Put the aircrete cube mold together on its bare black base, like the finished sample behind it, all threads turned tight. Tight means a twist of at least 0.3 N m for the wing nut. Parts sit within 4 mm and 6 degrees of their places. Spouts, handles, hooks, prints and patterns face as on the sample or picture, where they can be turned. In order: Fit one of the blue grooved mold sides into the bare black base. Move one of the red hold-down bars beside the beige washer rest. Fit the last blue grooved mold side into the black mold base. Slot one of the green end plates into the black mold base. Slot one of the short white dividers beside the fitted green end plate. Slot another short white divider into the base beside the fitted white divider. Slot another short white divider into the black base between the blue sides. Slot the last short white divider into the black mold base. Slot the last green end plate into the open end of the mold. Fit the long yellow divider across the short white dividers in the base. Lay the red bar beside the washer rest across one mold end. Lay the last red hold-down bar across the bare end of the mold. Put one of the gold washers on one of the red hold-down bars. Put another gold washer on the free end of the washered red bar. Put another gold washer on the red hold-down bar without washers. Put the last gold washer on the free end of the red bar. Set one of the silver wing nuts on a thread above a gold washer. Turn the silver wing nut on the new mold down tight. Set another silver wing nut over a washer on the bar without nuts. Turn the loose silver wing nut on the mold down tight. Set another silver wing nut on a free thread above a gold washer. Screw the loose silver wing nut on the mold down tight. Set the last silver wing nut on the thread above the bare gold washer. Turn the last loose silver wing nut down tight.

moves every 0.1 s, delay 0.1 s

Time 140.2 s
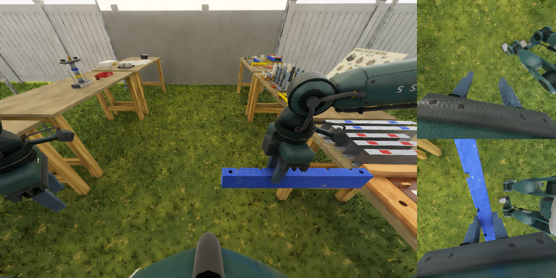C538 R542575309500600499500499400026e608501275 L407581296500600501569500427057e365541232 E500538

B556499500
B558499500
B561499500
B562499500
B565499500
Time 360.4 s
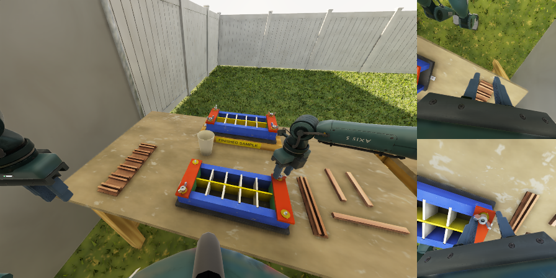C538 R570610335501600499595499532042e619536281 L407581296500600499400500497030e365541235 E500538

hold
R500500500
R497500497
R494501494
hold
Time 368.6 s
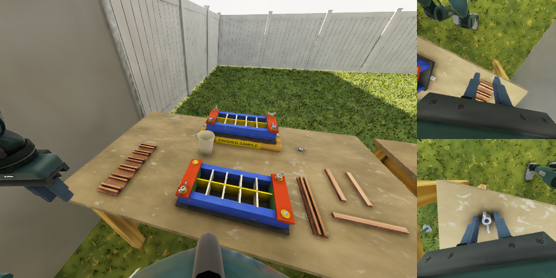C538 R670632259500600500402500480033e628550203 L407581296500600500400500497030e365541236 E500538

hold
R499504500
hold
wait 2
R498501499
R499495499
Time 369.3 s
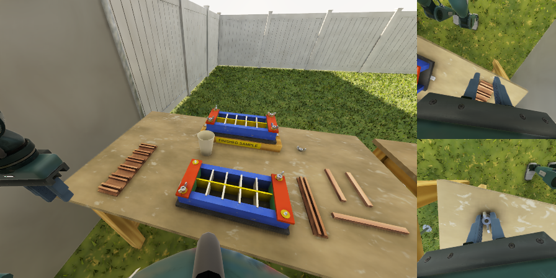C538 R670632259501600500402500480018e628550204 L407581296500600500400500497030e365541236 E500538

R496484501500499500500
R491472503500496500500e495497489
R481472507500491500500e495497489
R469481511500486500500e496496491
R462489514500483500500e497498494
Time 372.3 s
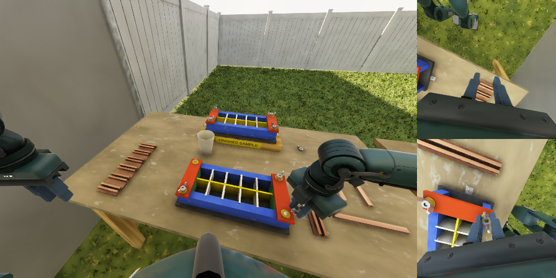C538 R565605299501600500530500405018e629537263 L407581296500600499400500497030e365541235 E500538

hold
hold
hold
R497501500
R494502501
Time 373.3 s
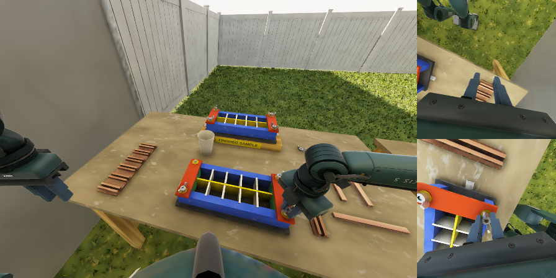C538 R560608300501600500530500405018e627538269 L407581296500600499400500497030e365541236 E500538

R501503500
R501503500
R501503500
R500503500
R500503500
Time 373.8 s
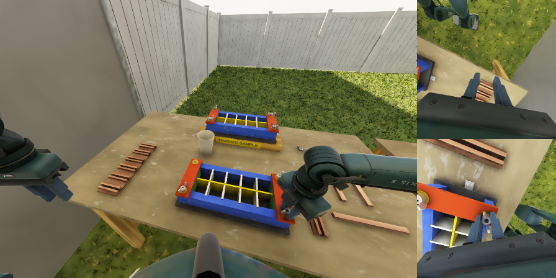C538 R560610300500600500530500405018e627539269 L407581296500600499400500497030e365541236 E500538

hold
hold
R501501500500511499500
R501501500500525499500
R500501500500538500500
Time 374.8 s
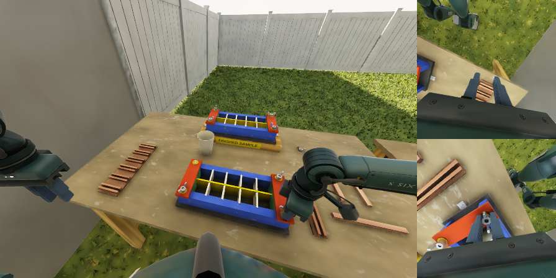C538 R560611300500600500437500423018e627541269 L407582296500600500400500497030e365541236 E500538

R501501501500552500500
R501501501500552500500
R501501501500552500500
R501501501500552500500
R501501501500552500500e500501500
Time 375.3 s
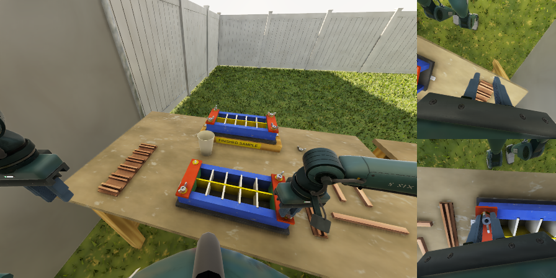C538 R560611300501600500400501507018e627541269 L407581296500600500400500497030e365541236 E500538

R501501501500552500500
R501501501500552500500
R502501501500552500500e499501500
R502501501500552500500
R502501501500550500500
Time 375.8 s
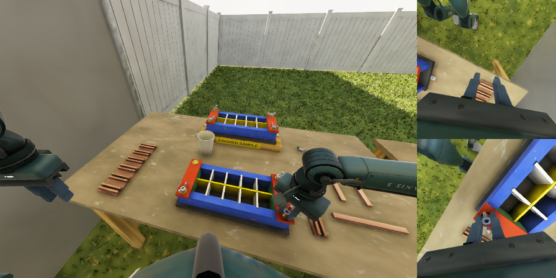C538 R560611300501600500449501586018e627542269 L407582296500600500400500497030e365541236 E500538

R502500501500543500500
R502500501500533500500
R502500501500518500500
hold
R502500501500501500500
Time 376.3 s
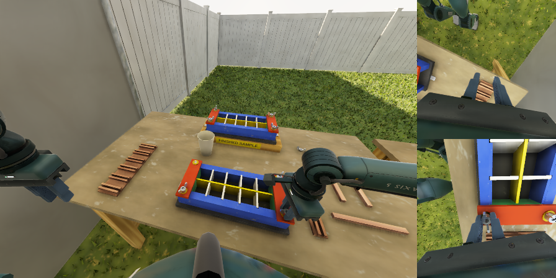C538 R560611300501600500504500600018e627544269 L407582296500600499400500497030e365541236 E500538

hold
R502500501500500500524
hold
hold
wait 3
R500500500
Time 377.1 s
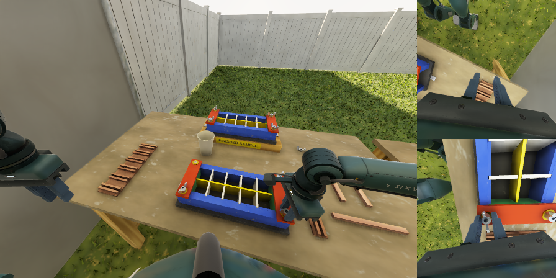C538 R560611301501600500504500600027e627544269 L407582296500600499400500497030e365541235 E500538

hold
hold
R500497498
R500495497500498500500
R506496496500491500500
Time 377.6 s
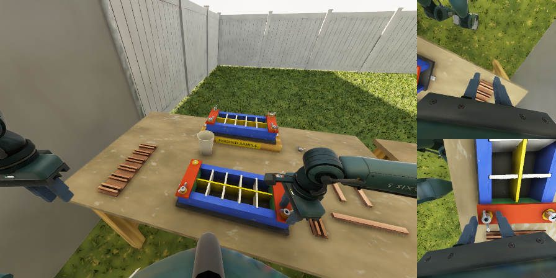C538 R560611300501600500504500600042e627544268 L407582296500600499400500497030e365541235 E500538

R513498495500483500500
R515500495500479500500
R513500495500478500500e506496485
R511500492500478500500
R510500489500478500500
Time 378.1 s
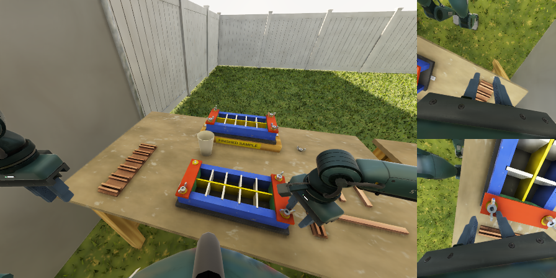C538 R567610298501600500471500596042e630542261 L407582296500600499400500497030e365541235 E500538

R507501489500478500500
R503501490500478500500
R494500489500478500500
R486500487499478499500
R486500490499478500500
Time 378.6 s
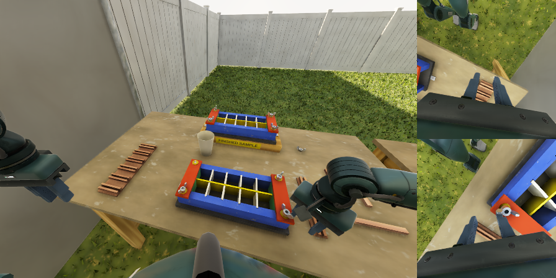C538 R567610292501600500436500577042e632542255 L407582296500600499400500497030e365541235 E500538

R490500498500478500500
R491500506500478500500
R490500511500478500500e493496520
R492500513500478500500
R496500516500478500500
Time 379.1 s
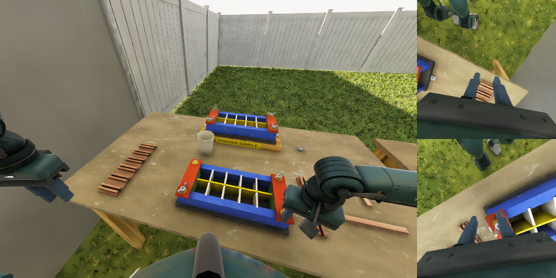C538 R562610293501600500410501544041e629542263 L407581296500600499400500497030e365540235 E500538

R502500523500479501500
R506500529500479501500
R507500527501479500500
R508500518501478500500
R511500510501478500500
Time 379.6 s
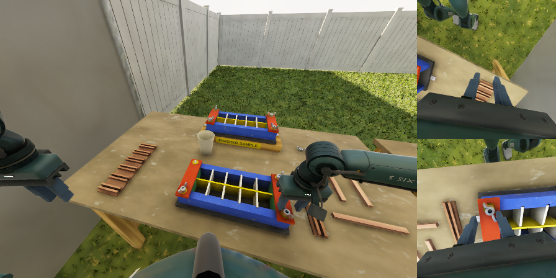C538 R564610305500600499400501505042e627541268 L407581296500600499400500497030e365541235 E500538

R514500507500479500500
R513500505500478499500
R510500500500478499500
R509500490500479500500
R509500483500478500500
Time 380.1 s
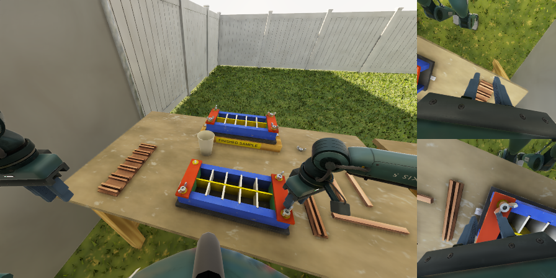C538 R569610307501600500406501465042e629541265 L407581296500600499400500497030e365541235 E500538

R505501484500478500500
R499501489500478500500
R492501492500478500500e499497504
R487500493499478500500
R485500495499477500500
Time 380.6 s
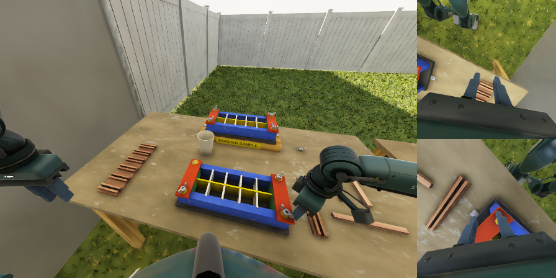C538 R569610301501600500427501431041e631541260 L407582296500600499400500497030e365541235 E500538

R484500499500478500500
R479500507500478500500
R474500513500478500500
R477500514500479500500
R486500512500479500500
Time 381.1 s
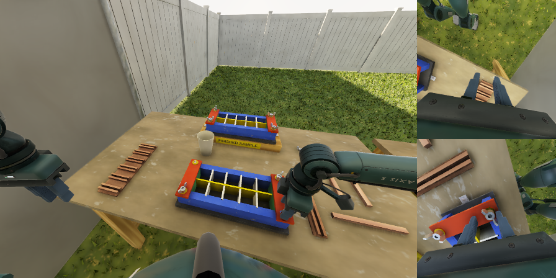C538 R558610304501600500462500408042e625541271 L407582296500600499400500497030e365541235 E500538

R494500513500479500500e493496512
R497500515500478501500e495496509
R499500515501478501500e495497505
R503500511501479500500
R511500506500479500500
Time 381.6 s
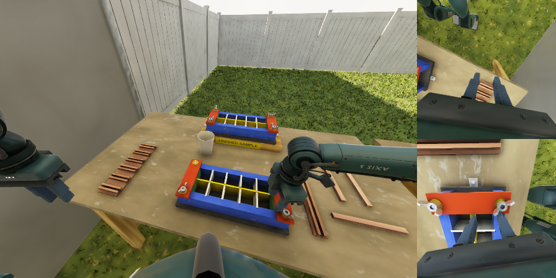C538 R556611310500600500501500400042e622540278 L407582296500600499400500497030e365541235 E500538

R519500504500478500500
R517500501500478500500
R509500496500478500500
R504500490500478500500
R503500485500478499500
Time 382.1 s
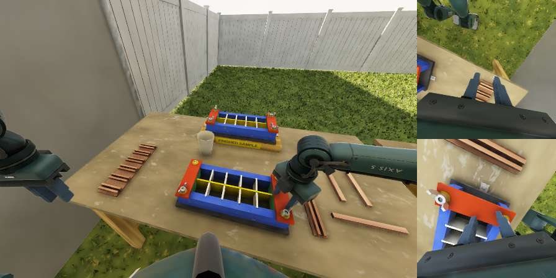C538 R562611310500600500541500409041e624540273 L407582296500600499400500497030e365541235 E500538

R501501484500478499500
R496501485499478500500
R488500481499479500500
R481500478499478500500e495497510 Le500501500
R481500480499478500500
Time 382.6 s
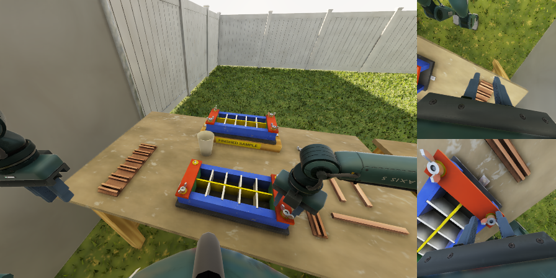C538 R559611302501600500573499432042e626540271 L407582296500600499400500497030e365541235 E500538

R485500489500478500500
R486501497500479500500
R485501501500479500500
R487500503500479500500
R491500505500478501500
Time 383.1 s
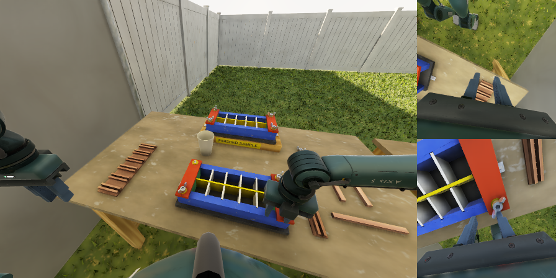C538 R551611298501600500594499467042e621540278 L407581296500600499400500497030e365541235 E500538

R497500513500478501500
R501500520500479500500
R503499517500478500500e497496503
R506500510500478500500e503495497
R511500502500478500500e507496491
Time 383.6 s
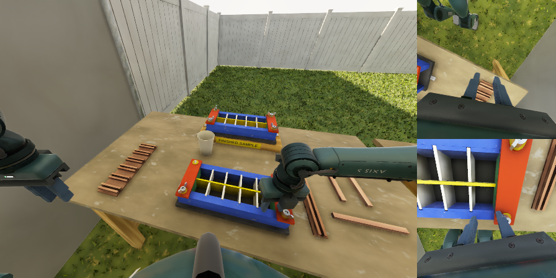C538 R550611304501600499600499507042e619539281 L407581296500600499400500497030e365541235 E500538

R515500499501478500500
R515500496501478500500
R513500493500478500500
R511500487500479500500
R510500483500480499500
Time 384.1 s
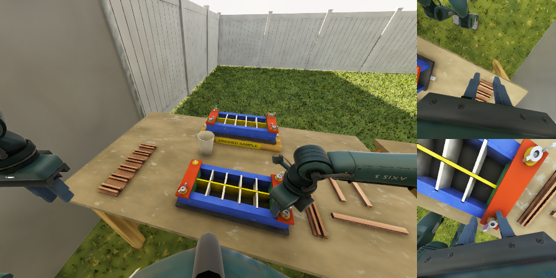C538 R557611302500600500589500546041e624538275 L407582296500600499400500497030e365541235 E500538

R507500487499487499500
hold
hold
hold
hold
hold
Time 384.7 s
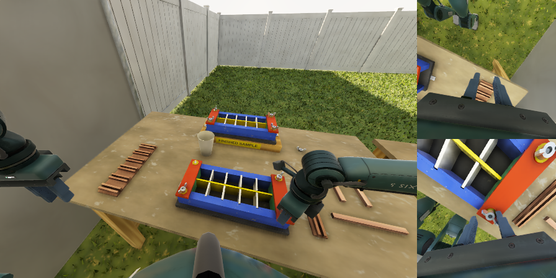C538 R559611298501600499580500559042e626539270 L407582296500600499400500497030e365541235 E500538

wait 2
R502501503
R504501507500500500460
R504500506500500500460
R501500503500500500460
R500500500
hold
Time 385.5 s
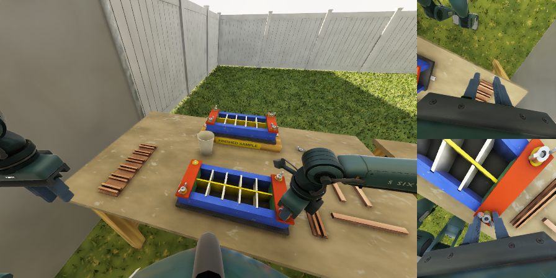C538 R560611300501600499580500559023e626539270 L407582296500600499400500497030e365541235 E500538

hold
R500500499500502500500
R500500499500510500500
R500500499500520500500
R500500499500531500500
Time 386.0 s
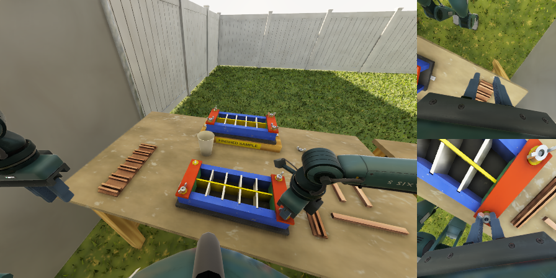C538 R560611300501600499584500555017e626539270 L407582296500600499400500497030e365541235 E500538

R500500499500539500500
R500500499500543500500e500499499
R500500499500544500500
R500500499500544500500
R500500499500542500500
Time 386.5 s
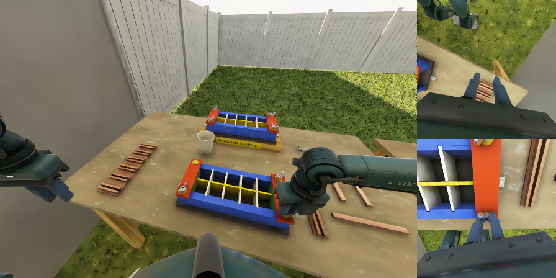C538 R560611300501600499599499489017e626539270 L407582296500600499400500497030e365541235 E500538

R500500499500536500500
R500500499500528500500
R500500499500517500500
hold
hold
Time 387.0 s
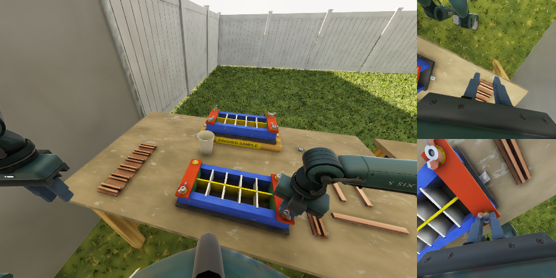C538 R560611300500600500580499439017e626540269 L407581296500600499400500497030e365541235 E500538

R500500499500502500513
hold
hold
hold
R500499501
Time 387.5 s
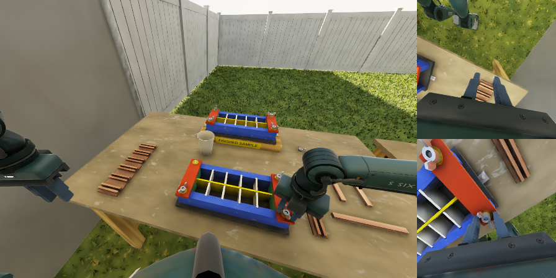C538 R560611300500600500578499438030e627540269 L407581296500600499400500497030e365541236 E500538

R500495501
R500490500
R500484499e500491498
R500477500
R500469500
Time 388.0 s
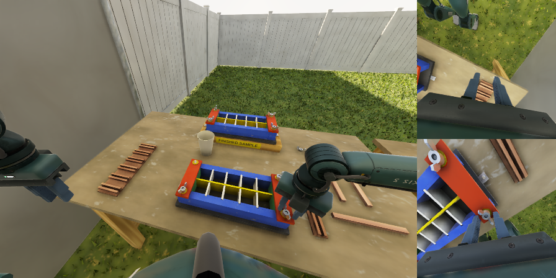C538 R560607300500600500578500438030e627538269 L407581296500600499400500497030e365541235 E500538

R501464500500500499500
R501464500
R500469500
R500478500
R500487500
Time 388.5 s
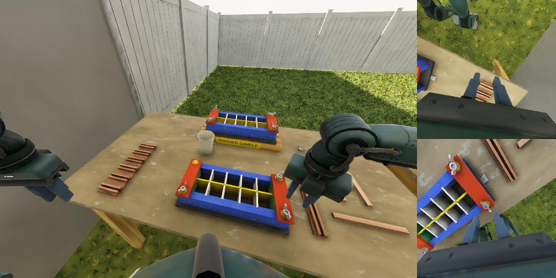C538 R560589300501600500578499438030e627533267 L407581296500600499400500497030e365541236 E500538

R500494500
hold
hold
hold
B499499503
B498496510
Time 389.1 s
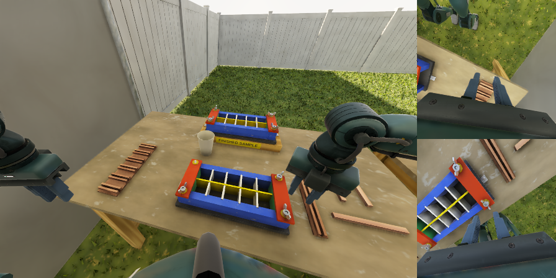C538 R560585300501600500578499438030e627532267 L407581296500600499400500497030e365541236 E500538

B497491521
B495486533
B493482545
B491479554
B490476561
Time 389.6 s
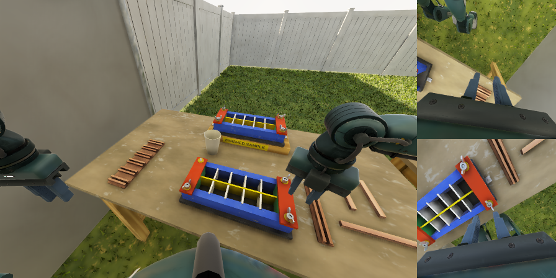C538 R560585300501600500578499438030e627532267 L407581296500600499400500497030e365541235 E500538

B490472568
B489470574
B489468578
B489468579
B489468579
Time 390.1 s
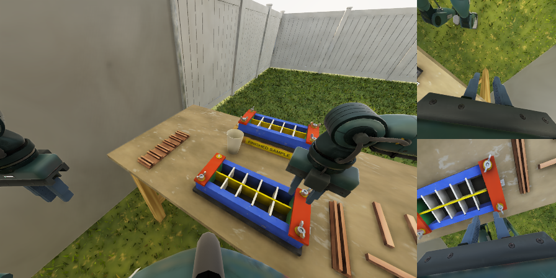C538 R560585300501600500578499438030e627532267 L407581296500600500400500497030e365541236 E500538

B489469577
B489471573
B490473568
B491475561
B492479553
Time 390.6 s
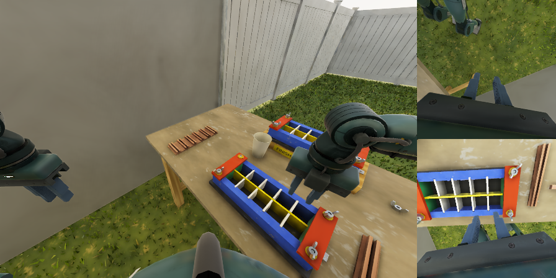C538 R560585300501600500578499438030e627532267 L407581296500600500400500497030e365541236 E500538

B493483545
B494487534
B496491522
B498496511
hold
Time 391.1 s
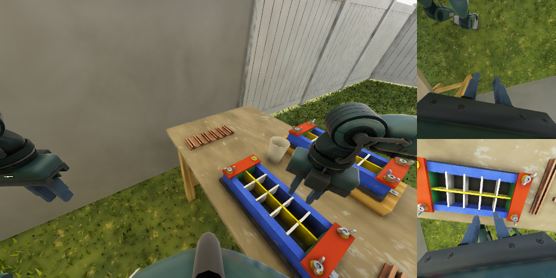C538 R560585300501600500578499438030e627532267 L407581296500600500400500497030e365541236 E500538

hold
hold
hold
R506502499500503500500
R513504498500508500500
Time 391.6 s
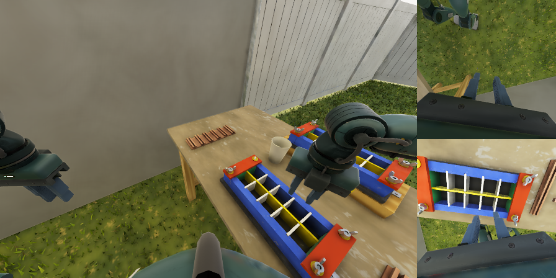C538 R560585300501600500578499438030e627532267 L407581296500600499400500497030e365541236 E500538

R525508497500514500500
R535511496500520500500
R543513495500525501500
R548515494501529501500
R550516494501529500500
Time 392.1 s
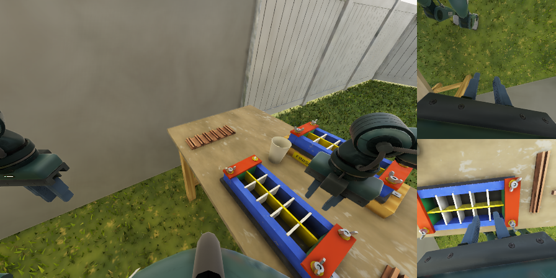C538 R575590298500600499556499417030e633537251 L407581296500600499400500497030e365541235 E500538

R550515494500529500500
R550515495500529500500
R550516495500529500500
R549516495500529500500e496509470
R550515495500529500500
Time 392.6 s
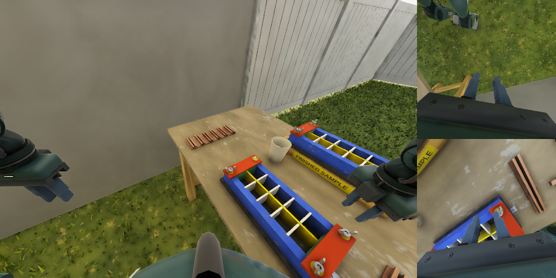C538 R603599295500600500505500400030e635542227 L407581296500600499400500497030e365541236 E500538

R550515495500528500500
R551516494500529500500
R551516494500529500500
R551516494500529499500e498503494
R551516495500529499500e499505497
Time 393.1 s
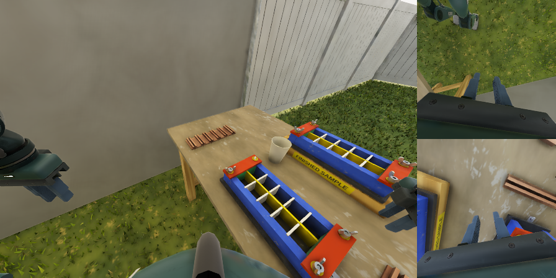C538 R630607291499600500453500412030e633544217 L407581296500600500400500497030e365541236 E500538

R551515495500529500500
R550516494500529500500
R550516495500528500500
R551516495500528500500
R550516495500528500500
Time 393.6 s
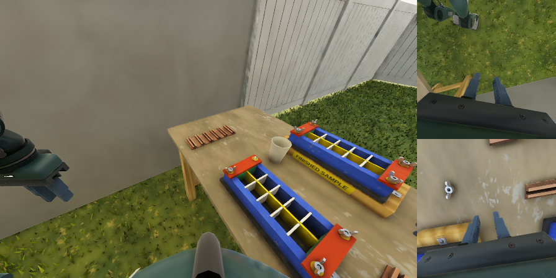C538 R658616288499600500414499450030e633545219 L407581296500600499400500497030e365541236 E500538

R547516495500527499500
R541514496500524499500
R529510497500517500500
R518505498500510500500
R509502499
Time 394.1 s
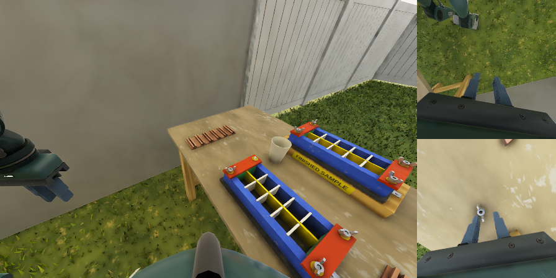C538 R680623285499600500400499492030e635543230 L407581296500600499400500497030e365541235 E500538

R503500500500501499500
R500500501
hold
hold
hold
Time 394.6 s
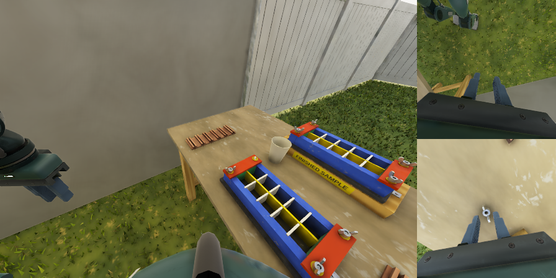C538 R682623285500600500400500496030e635543232 L407581296500600499400500497030e365541236 E500538

R500501500500498500500
R500502499500496500500
R500504499500493500500
R500505499500492500500
R500507499500493500500
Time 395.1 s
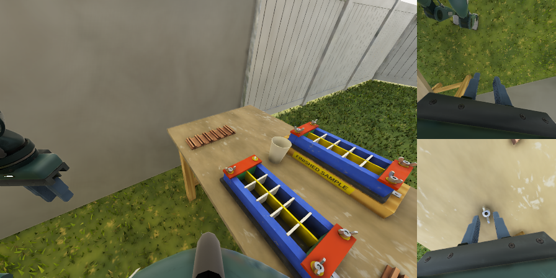C538 R682625285500600500401500488030e635543232 L407581296500600499400500497030e365541236 E500538

R500509499500495500500
R500512499500497500500
R500515500
R500514500
R500512500
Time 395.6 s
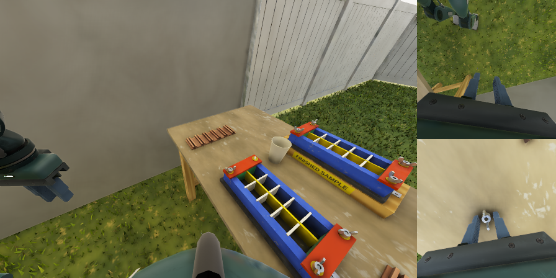C538 R682631284500600500402500482030e635543235 L407581296500600499400500497030e365541236 E500538

hold
R500504500500500500503
hold
hold
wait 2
R501504500500500501468
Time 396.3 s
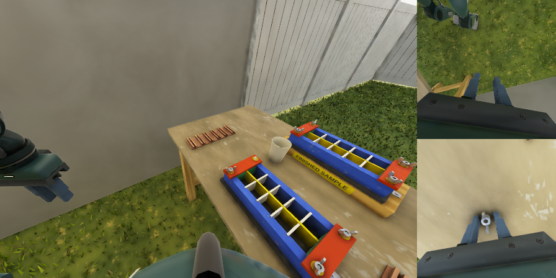C538 R683632284501600500402501482032e635543237 L408581296500600500400500497030e366541236 E500538

hold
hold
hold
hold
hold
R497501499
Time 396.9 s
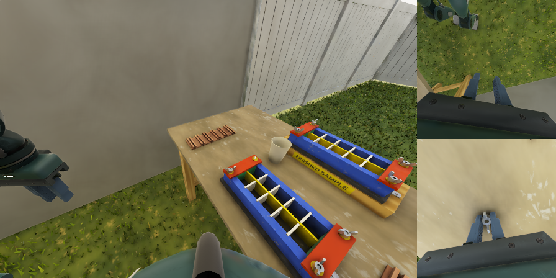C538 R683632284501600500402501482018e635543238 L407581296500600500400500497030e365541236 E500538

R497494500
R495483502500499501500
R489470506500497500500
R478468512500494500500
R465474520500490500500
